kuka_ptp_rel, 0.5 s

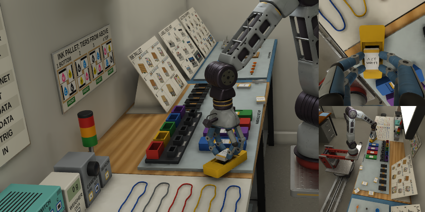R joints -41 5 125 0 50 71, 614 259 865, 0 0 -100, 87 -49 0, 32, tips 18 -24 146, 18 24 146, -18 24 146, -18 -24 146. Torso joints 229. Base. Camera 406 1586 1506, 28 -90 -33, -96 -26 -11

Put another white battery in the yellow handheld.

PTP_REL {A1 0.12, A2 0.66, A3 0.19, A4 0.09, A5 -1.16, A6 0.31}
GRIP(16.9)
